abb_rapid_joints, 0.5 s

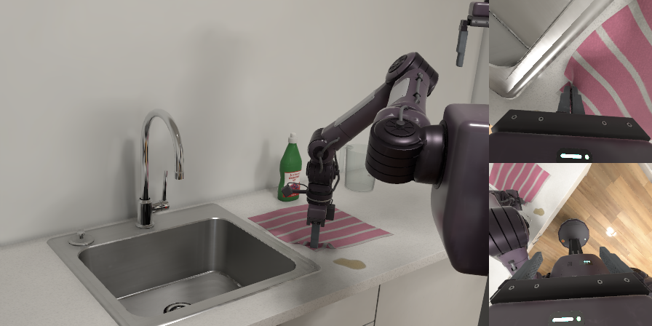R joints 164 7 -126 81 73 108 -55, 306 27 1456, 0 0 -100, 0 -100 0, 110. L joints 111 -12 141 99 42 14 94, 468 353 923, 1 0 -100, 100 -4 1, 2. Torso joints 813. Camera -983 362 1607, 94 13 -31, 15 -99 5
T_ROB_R: MoveAbsJ [164.4,7.5,-125.7,81.4,73.3,107.8,-54.7], vmax, fine, tool0;
T_ROB_R: g_MoveTo 110.0;
T_ROB_L: MoveAbsJ [111.3,-12.1,140.9,98.8,41.8,13.9,94.2], vmax, fine, tool0;
T_ROB_L: g_MoveTo 2.3;
Set_torso [813.1];

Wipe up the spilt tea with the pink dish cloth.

T_ROB_R: MoveAbsJ [164.5,7.6,-125.6,81.5,73.2,107.8,-54.7], vmax, fine, tool0;
T_ROB_L: MoveAbsJ [121.6,-12.9,141.9,106.0,52.2,22.4,94.5], vmax, fine, tool0;
T_ROB_L: g_MoveTo 0.9;
